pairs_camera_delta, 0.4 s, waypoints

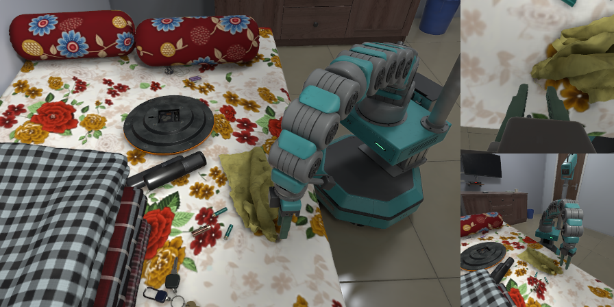R 124 176 851, 0 72 70, -4 -70 72, 26. Camera 771, -1 -71 -70

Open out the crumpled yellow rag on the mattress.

position x=+12 y=-83 z=-3 rotation rx=-0.3 ry=-0.2 rz=+0.2 grip=+19
